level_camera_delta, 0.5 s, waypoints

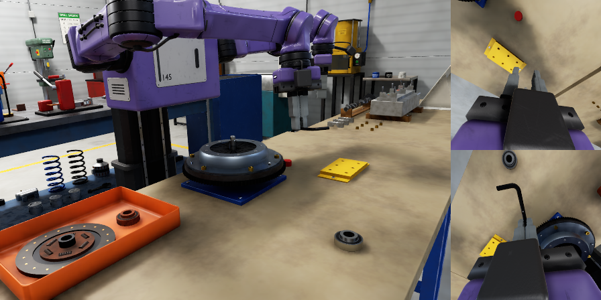R 159 157 727, 4 98 -18, -98 1 -18, 5. L 302 136 1069, -1 100 -3, 19 3 98, 30. Base. Camera 361, -1 28 96, 100 5 0

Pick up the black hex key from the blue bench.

R474490496478402485495 L434465397467520510500 B500500499
